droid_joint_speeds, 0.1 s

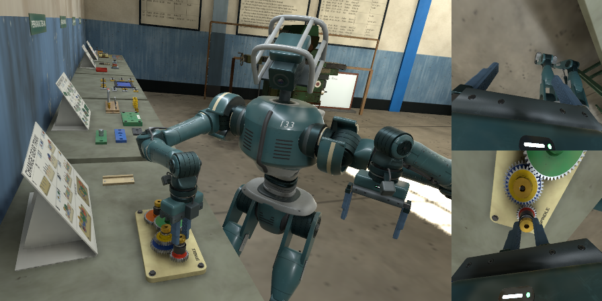R joints 76 16 -74 85 -105 101 159, 488 -38 87, 0 0 -100, -100 7 0, 25. L joints 148 95 -122 131 -74 113 -139, 272 373 209, -1 0 -100, 0 -100 0, 110. Torso joints 394. Base. Camera 1051 426 607, -80 -50 -34, -56 82 10

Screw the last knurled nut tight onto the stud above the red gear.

[0.00, -0.03, 0.00, -0.05, 0.02, 0.02, 0.08, 0.86, 0.00, 0.00, 0.00, -0.01, 0.00, 0.00, 0.00, 0.00, 0.000, 0.000, 0.000, 0.00]
